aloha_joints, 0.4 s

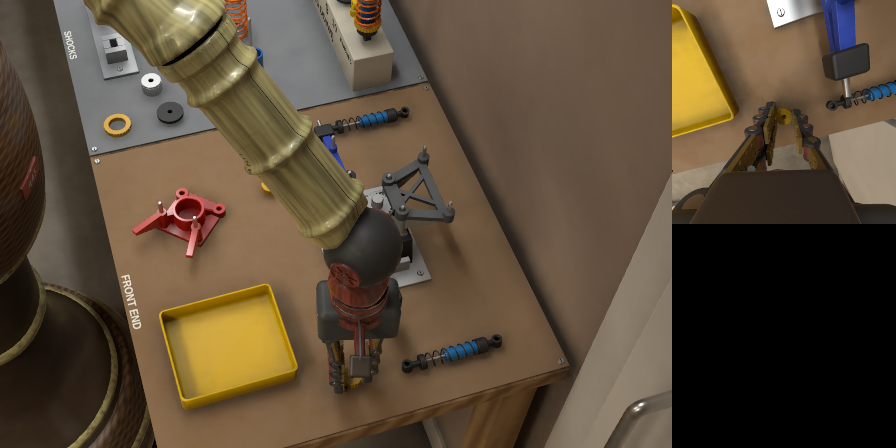R joints 19 45 28 65 1 42 -121, 693 -222 30, 0 1 -100, 98 21 0, 22. Torso joints 340. Camera 738 -822 1191, -7 57 -82, 99 15 2
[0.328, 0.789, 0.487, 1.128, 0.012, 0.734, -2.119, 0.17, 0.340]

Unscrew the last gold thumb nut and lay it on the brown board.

[0.327, 0.797, 0.489, 1.124, 0.012, 0.727, -2.118, 0.09, 0.340]
